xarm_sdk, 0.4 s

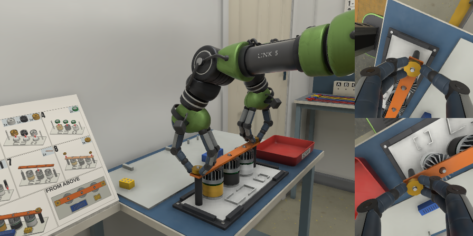R 383 -73 102, 4 10 -99, 36 93 11, 18, tips 0 -19 144, 12 15 146, -12 18 146. L 388 205 101, -12 -2 -99, 95 27 -12, 18, tips 0 18 144, 12 -17 146, -12 -17 146. Base. Camera 2 701 375, 64 -73 -24, -75 -66 -4
right.set_servo_cartesian([382.8, -72.7, 101.5, 173.9, 0.1, 158.9])
right.set_gripper_position(123)
right.move_thumb(0.0, -18.8, 143.6)
right.move_index(11.5, 15.2, 145.9)
right.move_middle(-11.5, 17.8, 145.6)
left.set_servo_cartesian([387.7, 204.7, 101.1, -173.2, -0.5, 106.0])
left.set_gripper_position(120)
left.move_thumb(0.0, 17.8, 143.9)
left.move_index(11.5, -16.8, 146.0)
left.move_middle(-11.5, -17.4, 146.0)
base.move(0.0, 0.0, 0.0)

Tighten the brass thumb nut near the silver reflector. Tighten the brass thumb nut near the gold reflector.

right.set_servo_cartesian([383.2, -73.7, 102.9, 174.2, 0.0, 150.6])
right.set_gripper_position(23)
right.move_thumb(0.0, 9.1, 129.7)
right.move_index(11.5, -8.8, 134.2)
right.move_middle(-11.5, -5.7, 134.8)
left.set_servo_cartesian([388.3, 204.7, 102.9, -173.9, -0.1, 97.7])
left.set_gripper_position(20)
left.move_thumb(0.0, -11.5, 128.3)
left.move_index(11.5, 6.3, 135.8)
left.move_middle(-11.5, 7.4, 135.0)
base.move(0.1, -0.2, 0.0)
